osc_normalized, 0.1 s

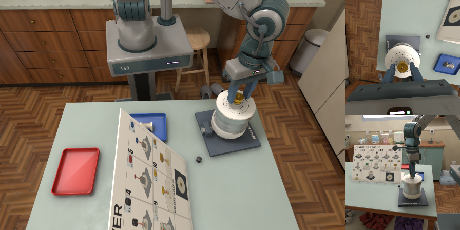R 524 243 173, 1 0 -100, 15 -99 1, 40. Base. Camera 892 -25 627, -59 13 -80, 20 98 1

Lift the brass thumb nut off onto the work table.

[0.000, 0.000, 0.006, 0.000, 0.000, -0.167, 0.28, 0.000, 0.000, 0.000]
